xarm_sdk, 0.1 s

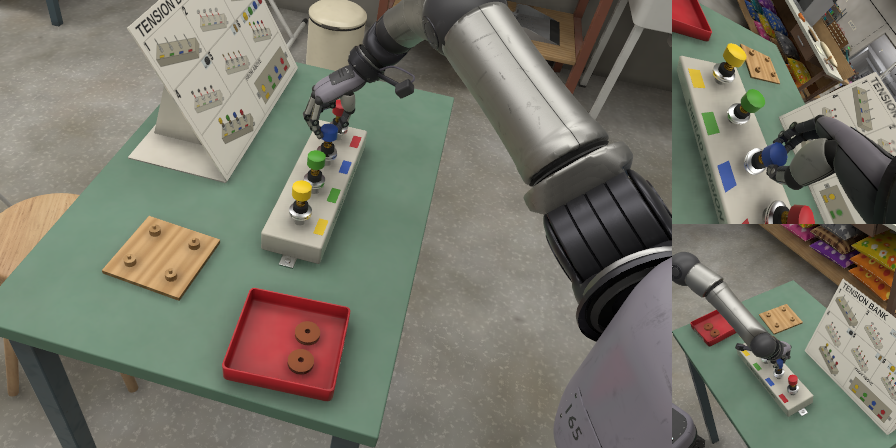R 273 -640 111, 0 0 -100, 100 10 0, 20, tips 9 23 104, 21 56 105, 5 55 105, -8 35 47. Base. Camera 399 200 724, -13 -70 -70, -99 9 10
arm.set_servo_cartesian([273.2, -640.1, 111.4, -180.0, -0.2, 95.5])
arm.set_gripper_position(212)
arm.move_thumb(8.7, 22.6, 103.6)
arm.move_index(20.9, 55.9, 105.2)
arm.move_middle(4.7, 54.8, 104.9)
arm.move_ring(-8.2, 35.0, 47.4)
base.move(0.0, 0.0, 0.0)

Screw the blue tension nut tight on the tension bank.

arm.set_servo_cartesian([272.9, -639.0, 112.0, -180.0, -0.2, 83.5])
arm.set_gripper_position(55)
arm.move_thumb(16.9, 37.7, 99.6)
arm.move_index(19.2, 48.5, 103.1)
arm.move_middle(4.7, 48.9, 102.9)
arm.move_ring(-8.2, 35.1, 47.2)
base.move(0.1, -0.2, 0.0)
